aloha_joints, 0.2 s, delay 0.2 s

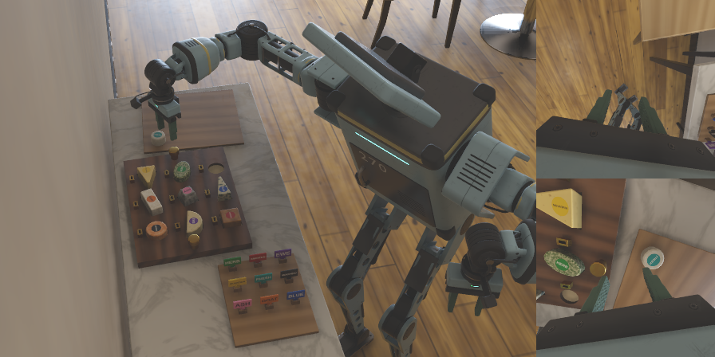R joints 100 96 -79 89 -88 87 -2, 353 -654 91, -1 1 -100, -9 -100 -1, 59. L joints -27 92 67 132 102 -101 -98, 328 392 182, 0 0 -100, 59 -81 0, 48. Torso joints 427. Base. Camera 1306 750 1441, -52 -52 -68, -72 70 1
[-0.463, 1.605, 1.171, 2.310, 1.777, -1.763, -1.718, 0.44, 1.748, 1.675, -1.382, 1.546, -1.538, 1.517, -0.039, 0.54, 0.427, 0.000, 0.000, 0.000]

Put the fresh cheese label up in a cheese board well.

[-0.463, 1.604, 1.171, 2.310, 1.776, -1.764, -1.719, 0.44, 1.718, 1.625, -1.364, 1.308, -1.543, 1.508, 0.029, 0.54, 0.427, 0.000, 0.000, 0.000]
